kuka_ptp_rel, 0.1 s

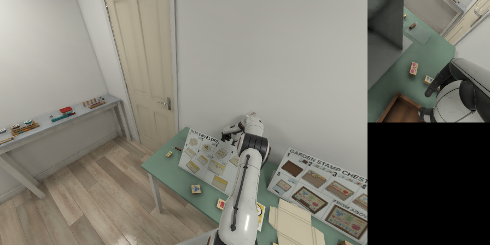R joints 44 64 46 9 81 -115, 660 -431 91, -10 -7 -99, 79 60 -13, 13, tips 21 42 177, 23 91 178, 8 62 106, -14 57 94, -30 56 85. Torso joints 581. Base. Camera 27 128 845, 78 -24 -57, -29 -96 0

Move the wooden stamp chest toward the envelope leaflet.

PTP_REL {A1 0.00, A2 -0.02, A3 1.08, A4 0.65, A5 -1.12, A6 -0.22}
